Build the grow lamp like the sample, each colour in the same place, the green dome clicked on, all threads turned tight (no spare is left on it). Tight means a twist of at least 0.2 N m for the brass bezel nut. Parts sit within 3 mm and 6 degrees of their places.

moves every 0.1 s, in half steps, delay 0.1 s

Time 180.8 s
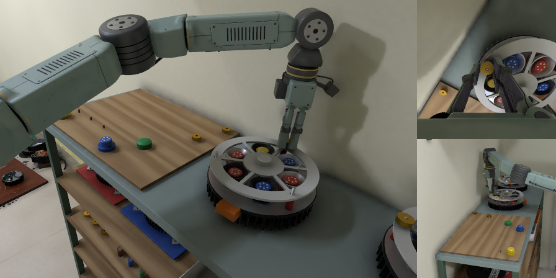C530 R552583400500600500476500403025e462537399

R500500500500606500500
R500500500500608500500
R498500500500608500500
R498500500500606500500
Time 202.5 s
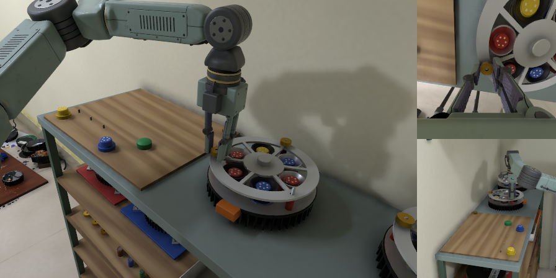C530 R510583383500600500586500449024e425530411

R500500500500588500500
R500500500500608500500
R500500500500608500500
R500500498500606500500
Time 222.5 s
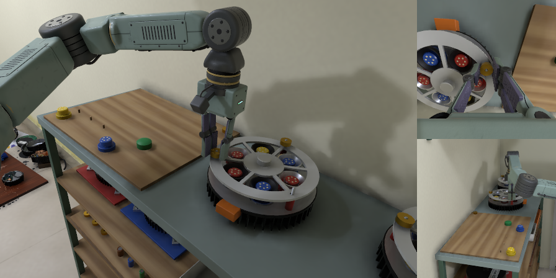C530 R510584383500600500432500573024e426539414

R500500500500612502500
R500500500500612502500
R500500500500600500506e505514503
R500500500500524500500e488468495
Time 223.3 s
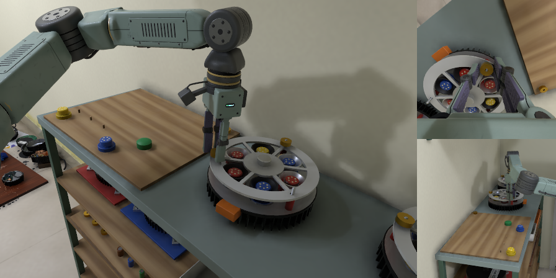C530 R510584383500600500456500590031e426536413

R500500500500386498500
R500500500500386500500
R500500500500386500500e494476491
R500498500500386500500e500504502
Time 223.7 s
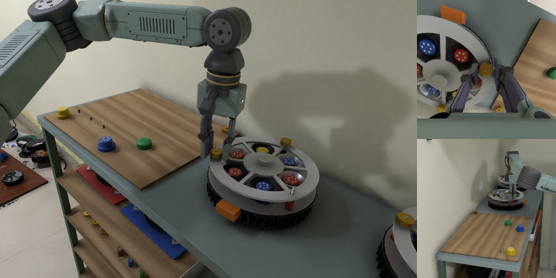C530 R510584383500600500404500529031e424530411

R500500500500386500500
R500500500500386500500e500504502
R500500500500386500500e500502500
R500502500500386500500e498498499
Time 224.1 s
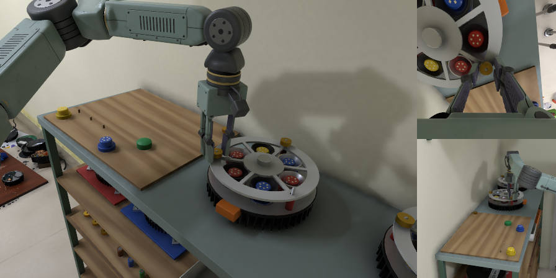C530 R510584383500600500414500449031e424529411

R500500500500386500500e500500500
R500500500500386500500e500500500
R500500500500388500500e500506502
R500500500500388500500
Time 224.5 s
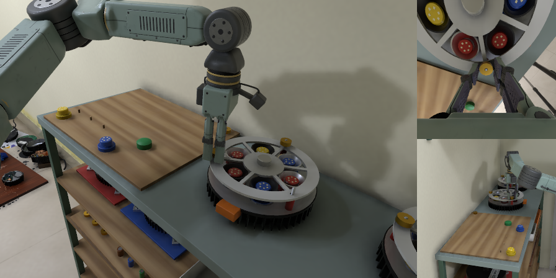C530 R510584383500600500479500402031e424530411

R500500500500386500500e500504502
R500500500502386500500e500500500
R500500500500388500500e503510503
R500500500500388500500e500498500
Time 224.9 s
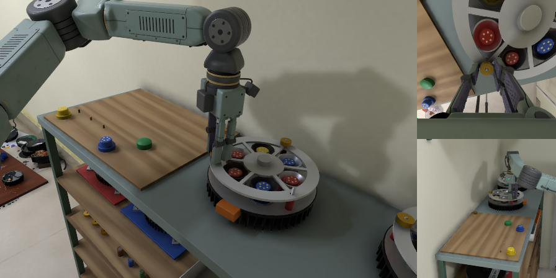C530 R510584383500600500558500418031e424530411

R500500500500388500500e500500500
R500500500500388500500e500500500
R500500500500388500500e500494498
R500500500500384500500e500498500
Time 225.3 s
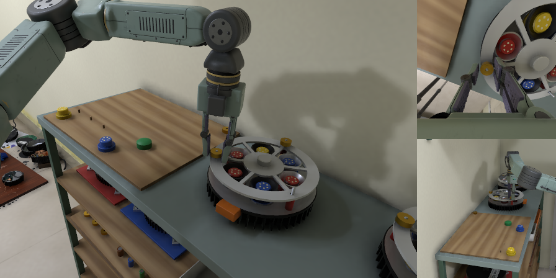C530 R510584383500600500599500487031e424530411

R500500498500386500500
R500500500500388500500e495474489
R500498500500394500500e496478491
R500500500500434500500
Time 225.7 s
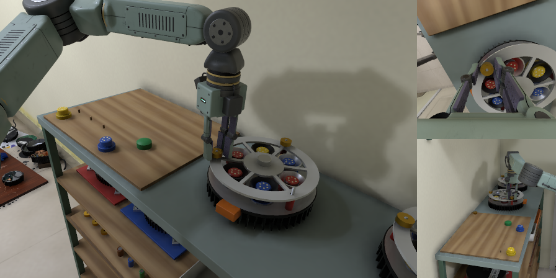C530 R510584383500600500577500564031e424526410

R500500500500474500500
hold
R500500500
R500500500500508500492e501510504
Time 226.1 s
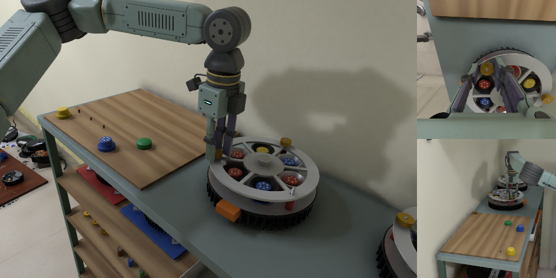C530 R510584383500600500563500578031e423525409

R500500500500544500500e504524509
R500500500500582500500
R500500500500602500500
R500500498500608500497
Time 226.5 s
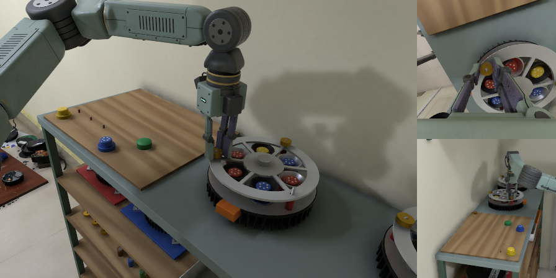C530 R510584383500600500588500548025e424529411

R500500498500606500500
R498500499500608502500e511540512
R498500499500606502500
R498500499498606500500
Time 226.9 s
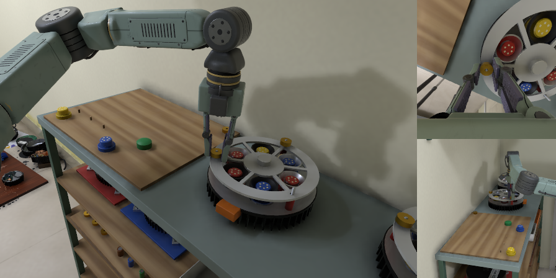C530 R510584383500600501596500473024e426536413

R498500499498606500500e500500500
R498500499500610500500
R498500499500608500500e498494499
R498500499500604502500e500494498
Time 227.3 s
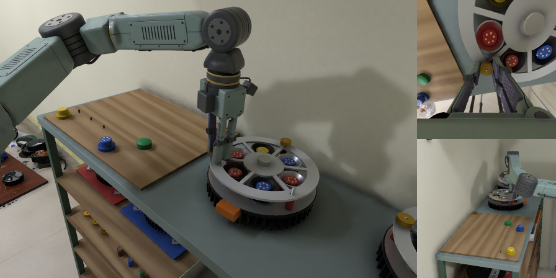C530 R510584383501600500550500413024e426539414

R498500499500606502500
R498500499500608502500e500494498
R498500500500606502500e498492499
R498500500500604502500
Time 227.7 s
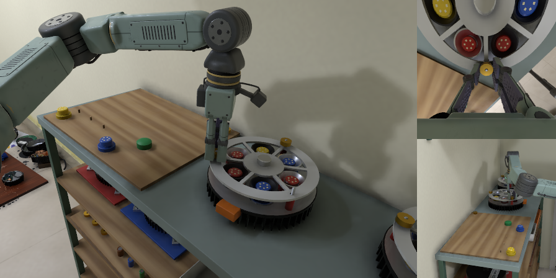C530 R510584383500600500475500403024e427539414

R498500500500606502500e500498500
R498500500498606500500e498494499
R498500500500606500500
R498500500500608502500e500498500
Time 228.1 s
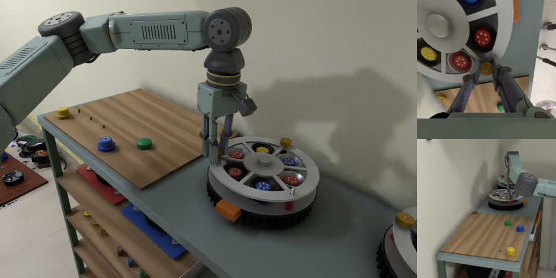C530 R510584383501600500410500456024e426540414

R498500500500608502500
R498500500500604500500e500502500
R498500500500606500500e498494499
R498500500500592500506
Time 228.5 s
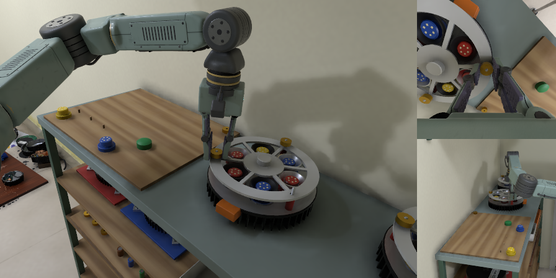C530 R510584383500600500405500531024e426539414

R498500500500522502500
R500500500500446500500
R502500500500404500500
R500500500500402500500e491462490
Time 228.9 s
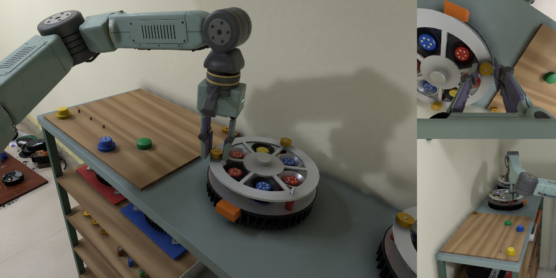C530 R510584383500600500402500522031e426538413

R500500500500438500500
hold
hold
R500500500500500500500
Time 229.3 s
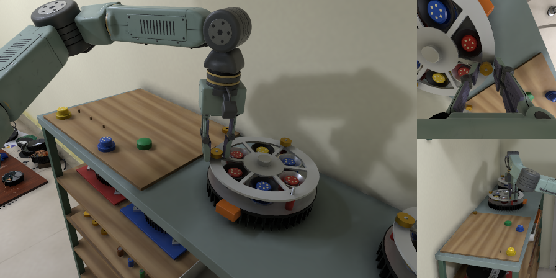C530 R510584383500600500401500485031e425533412

hold
hold
R500500500500534500487
R500500500500566500500
R500502500500580500500
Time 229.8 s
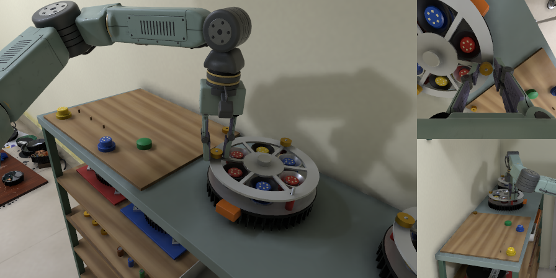C530 R510584383500600500400500500028e425534412

R498502499500582502500
R498502500500582502500
R498500500500578500500
R498500500500548500490
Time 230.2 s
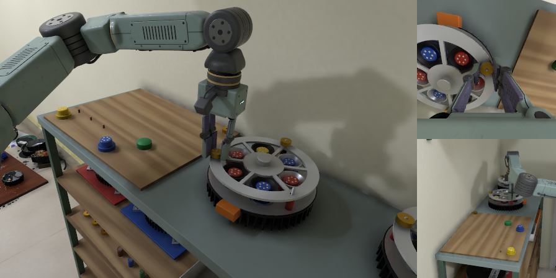C530 R510584383500600500417500556024e427539414

R498500500500520500500
hold
hold
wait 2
R498500500500514502500e495486497
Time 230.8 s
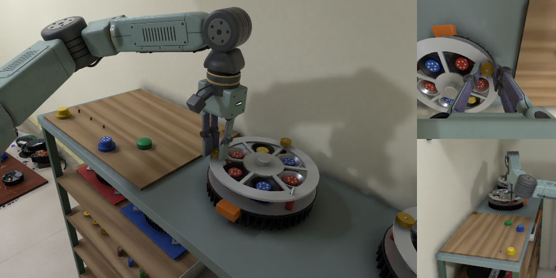C530 R510584383500600500426500567024e427541414

R498500500500530502500e493478496
R498500500500536500500
R499500502500534500500
R500500502500522500500e500500500
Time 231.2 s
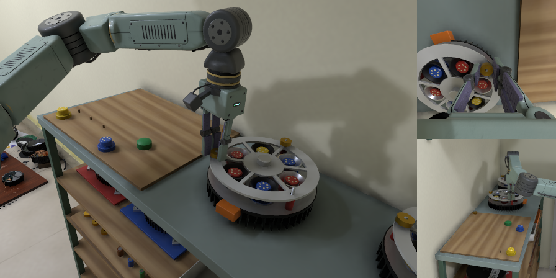C530 R510584383500600500438500578024e426539414

hold
hold
R500500502500518500500
R500500502500534500500
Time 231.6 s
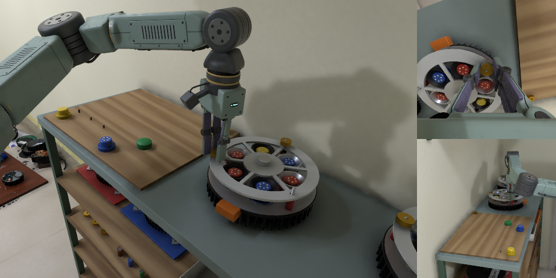C530 R510584383500600500445500584024e426539414

R500500502500542500500
R500500500502542500500
R500500500500494500500
hold
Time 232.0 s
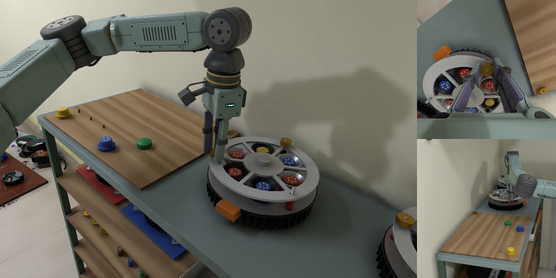C530 R510584383500600500468500595024e427541414

hold
R500500500500496500500
hold
R500500500500498500512
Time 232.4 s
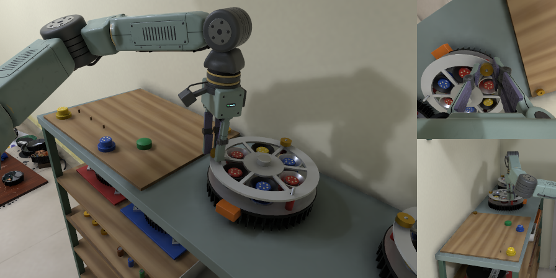C530 R510584383500600500460500592024e427540414

hold
hold
hold
R500500500
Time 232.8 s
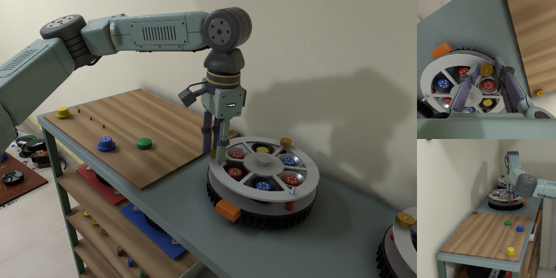C530 R510584383500600500459500591036e427540414

hold
hold
R500480502500496500500
R502462510501494498500
R506464540501490498500
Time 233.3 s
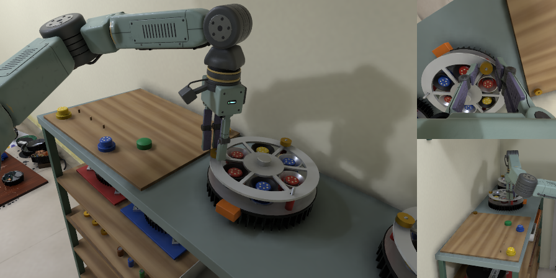C530 R510581383500600500458500591036e427539414

R510478572501486496500
R514496596503482495500
R516508605505480495500
R516514605505482495500
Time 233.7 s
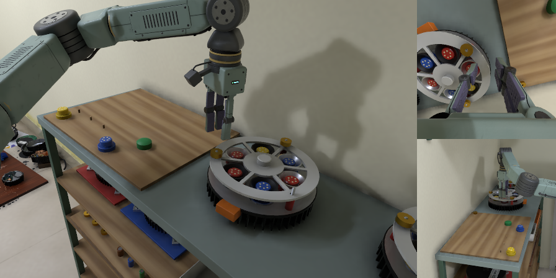C530 R512578401503600502447500585036e424539414

R516520605503482495500
R516524607505482495500
R516526605505482495500
R515528603505482495500
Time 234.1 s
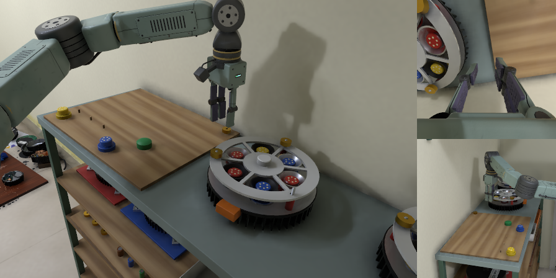C530 R515582421506600504437501578036e424541414

R515532599505482497500
R513534577507482496500
R510534555507482496500
R505520528
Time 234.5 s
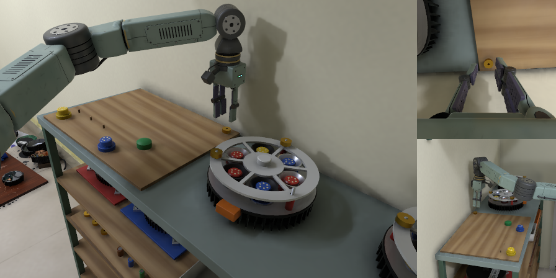C530 R518588439507599508428500569036e427544415

R502508510501496498500
hold
hold
R504508501
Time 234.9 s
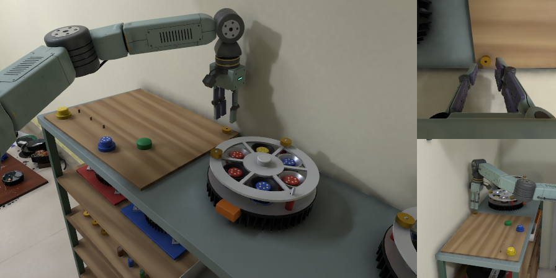C530 R518590441508599509425500567036e427546415

R507516502502502500500
R509526502
R506530499
R502534500
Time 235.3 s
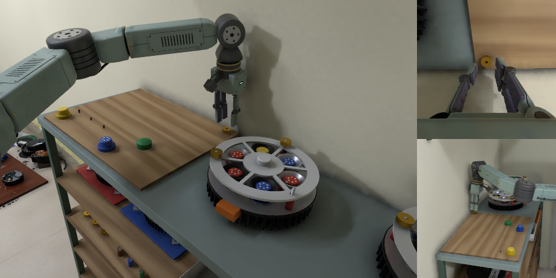C530 R520594442509599510426500567036e427547415

R500530500
R500522500
R500514500
R500508500
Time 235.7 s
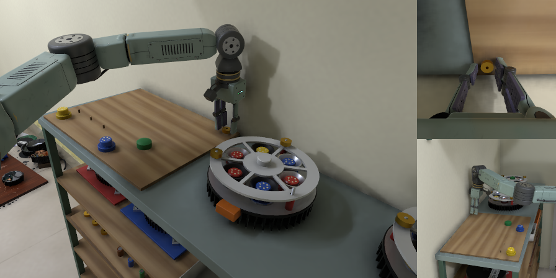C530 R520600442509599510426500567036e427550416

hold
hold
R500500500500500500486
hold
hold
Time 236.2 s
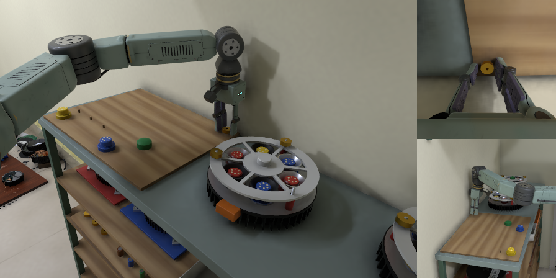C530 R520600442509599510426500567035e427550416

hold
hold
hold
R500500500500500500496
hold
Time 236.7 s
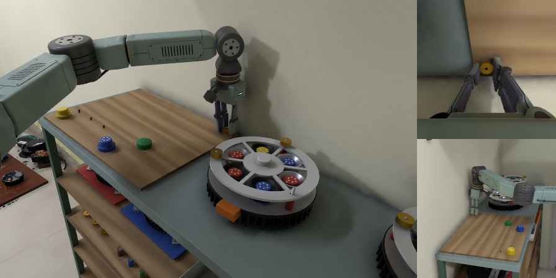C530 R520600442509599510426500567024e427550416

hold
hold
hold
R501474498500494500500
R502446491500484500500
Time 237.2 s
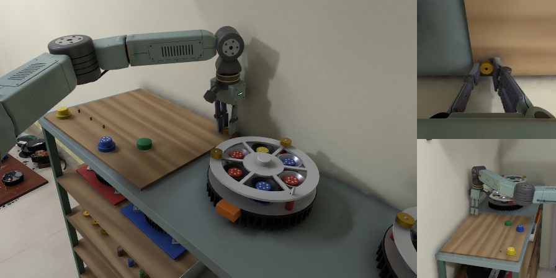C530 R520600442509599510426500567024e427550416

R509428469500466500500
R515426445500450500500
R522436422500440502500
R524452414499440502500
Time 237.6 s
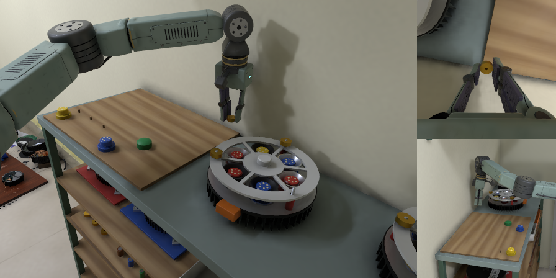C530 R522586434506599512410500544024e430543414

R526464407498440500500
R526470407500440500500
R525474403500440500500
R527478401500440500500
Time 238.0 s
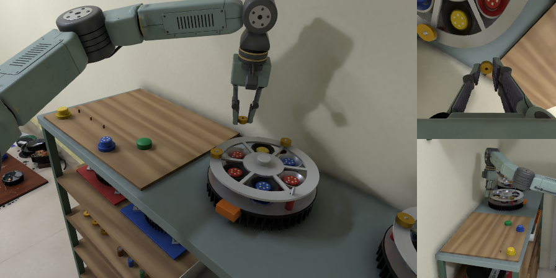C530 R528578414500599513400500501024e438535410

R527482403500440500500
R529486400500438500500
R526488399498438500500
R526490399498440499500
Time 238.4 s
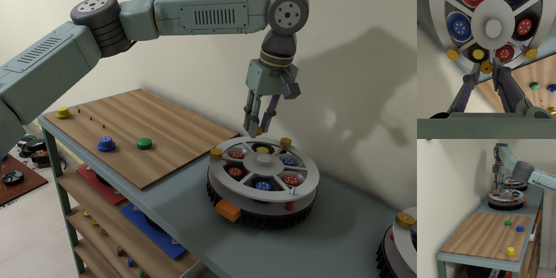C530 R533574393494599512409500458024e448529404

R527492401500440498500
R527496401500440500500
R529500400500440500500
R527504403500440500500
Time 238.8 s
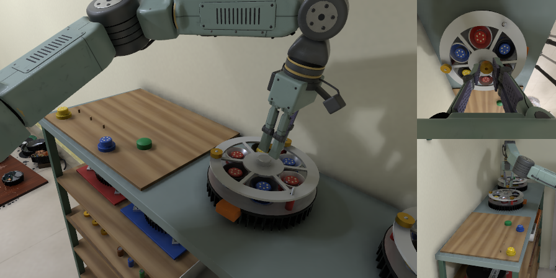C530 R539573371489599509436500424024e460526396

R522508422500440498500
R515512443500444498500
R507510471498464500500
hold
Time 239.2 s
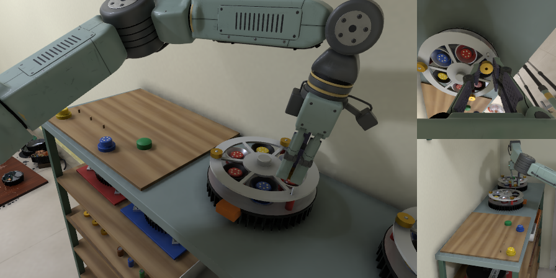C530 R543575356487599504471500404024e468524389

hold
hold
hold
R504502499
R508504498
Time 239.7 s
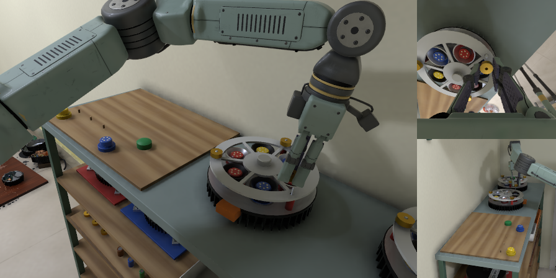C530 R543575356487599503473499404024e469525389

R510506498
R510508498
R508508498
R506510499
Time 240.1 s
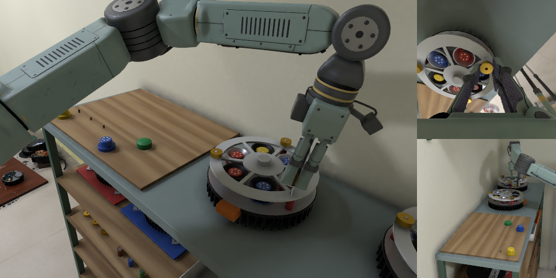C530 R545576355487599503473499404024e470525388

R502510500501500498500
R500510500
R500510500500500500500
R500510500
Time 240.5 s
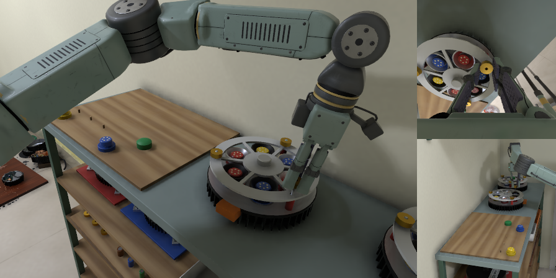C530 R546579355488599504473500404024e471526388

R500512500
R500512500
R500512500
R500510500
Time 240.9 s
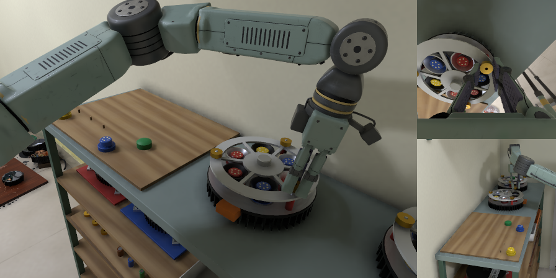C530 R546581355487599503473500404024e471527388

R500508500
R500500500
hold
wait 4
R500500500500500500510
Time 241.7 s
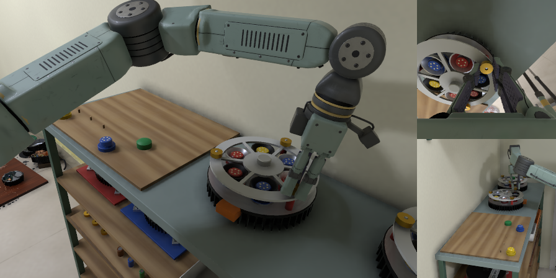C530 R546582355487599503473500404024e471528389

R500500500500500500508
hold
hold
R500500500500500498500
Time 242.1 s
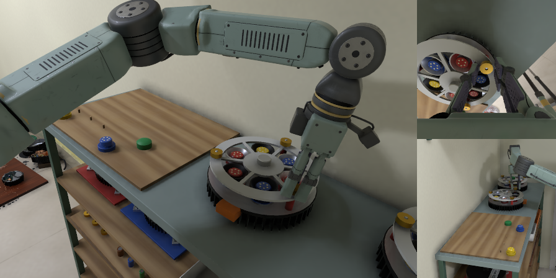C530 R546582355487599503473500404032e471528389

R500502500497500486500
R499502502494500477500
R499502502495500481500
R500500500496500491500
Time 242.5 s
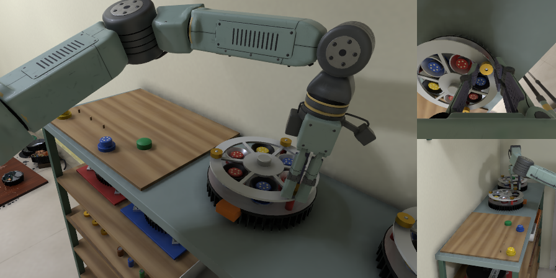C530 R546582356498600501473500404032e465528394

hold
R500500500
R500500500500504500490
R500500500500540500500
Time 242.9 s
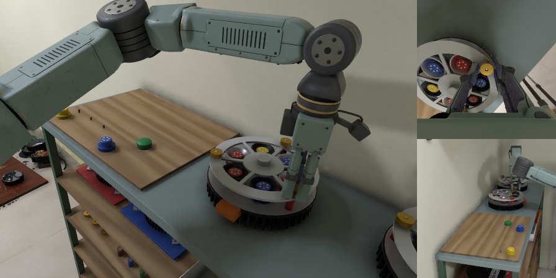C530 R546583355500600500473500404032e464528394

R500500500500580500500
R500500500500604500500
R500500500500608500500
R500500500500608500500
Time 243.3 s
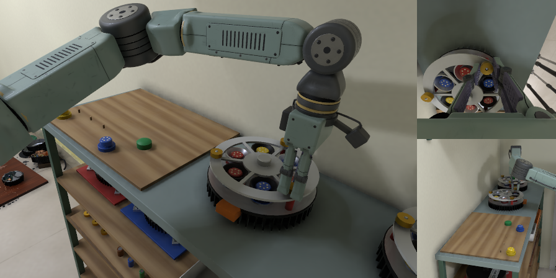C530 R546582355500600500432500427025e465531395

R500502500500610500497
R500502500500608500500
R500502500500610500500
R500502500500606500500
